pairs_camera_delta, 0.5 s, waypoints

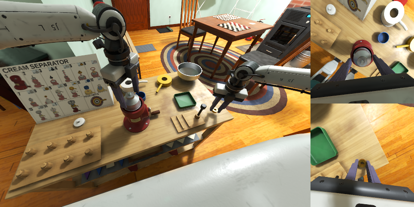R 351 34 604, 0 62 79, 94 26 -20, 30. L -107 -27 443, 0 62 79, 44 -71 56, 85. Base. Head -15 52. Camera 521, 0 -62 -78

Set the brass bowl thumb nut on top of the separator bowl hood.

R: position x=-56 y=-59 z=-84 rotation rx=-0.1 ry=+0.0 rz=+0.0 grip=-9 | L: position x=-70 y=-21 z=-31 rotation rx=+0.0 ry=-0.1 rz=+0.0 | base forward=+0 left=+0 turn_left=+0.0
